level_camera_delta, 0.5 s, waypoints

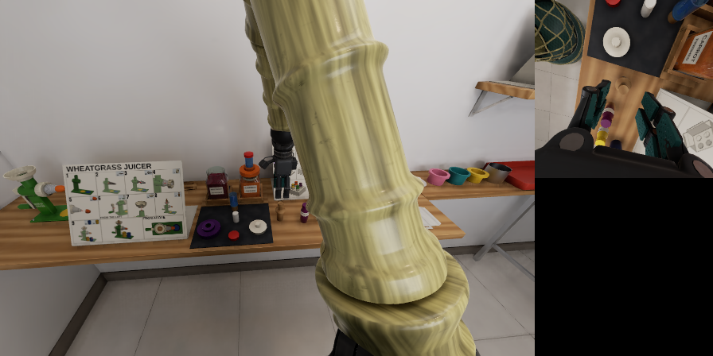R 52 472 617, 0 100 1, -8 -1 100, 53. Base. Head -39 34. Camera 636, 0 56 83, 100 0 0

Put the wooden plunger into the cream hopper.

R501521498499501500500 B500500500 E500500
